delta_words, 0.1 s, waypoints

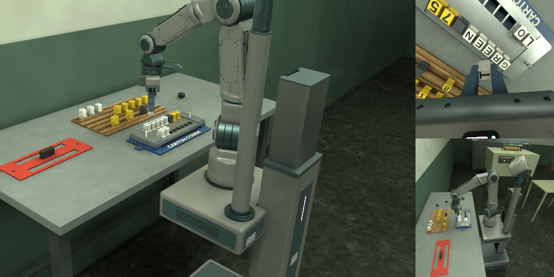R -157 614 1527, -1 100 0, 16 0 -99, 19. Base. Camera 723, 3 43 90, 100 -7 0

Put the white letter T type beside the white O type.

R right 45 down 2 near 26 ccw 34 close 10 B500500500
